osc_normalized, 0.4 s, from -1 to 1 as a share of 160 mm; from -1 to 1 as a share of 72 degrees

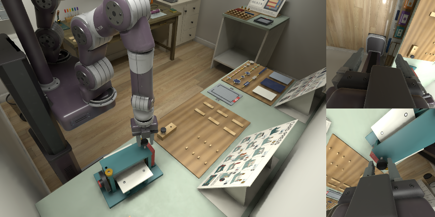R 114 -395 1031, 2 -1 -100, -84 55 -2, 39. L 412 -41 1147, 0 0 -100, 0 -100 0, 94. Base. Camera -198 -769 1679, 53 49 -69, 71 -70 5

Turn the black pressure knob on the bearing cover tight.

[-0.008, 0.005, 0.005, -0.009, 0.001, 0.628, 0.17, 0.001, 0.000, 0.000, 0.000, 0.000, 0.000, -1.00, 0.000, 0.000, 0.000]
